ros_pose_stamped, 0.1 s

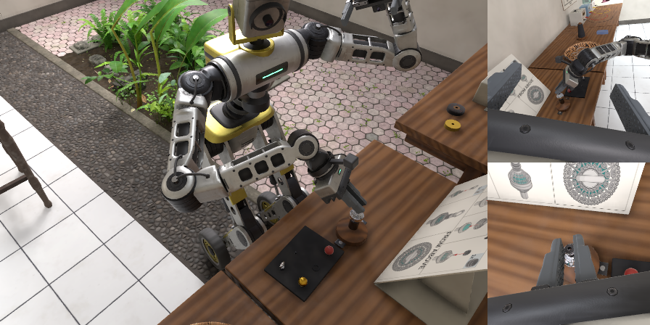R 528 -78 119, 64 35 -68, 48 -88 -1, 13. L 278 158 428, 48 -85 -19, -83 -38 -41, 110. Base. Camera 815 -620 835, -57 41 -71, 61 80 -2
right_pose: {position: {x: 0.5283, y: -0.0775, z: 0.1186}, orientation: {x: -0.888, y: -0.225, z: -0.388, w: 0.101}}
right_gripper: {position: 0.0128}
left_pose: {position: {x: 0.2781, y: 0.1578, z: 0.4276}, orientation: {x: 0.568, y: -0.524, z: 0.605, w: 0.193}}
left_gripper: {position: 0.1100}
base: {forward: 0.0000, left: 0.0000, turn_left: 0.000}

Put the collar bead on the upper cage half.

right_pose: {position: {x: 0.5275, y: -0.0781, z: 0.1116}, orientation: {x: -0.889, y: -0.224, z: -0.387, w: 0.101}}
right_gripper: {position: 0.0087}
left_pose: {position: {x: 0.2782, y: 0.1579, z: 0.4279}, orientation: {x: 0.568, y: -0.524, z: 0.605, w: 0.193}}
base: {forward: -0.0001, left: 0.0000, turn_left: 0.000}
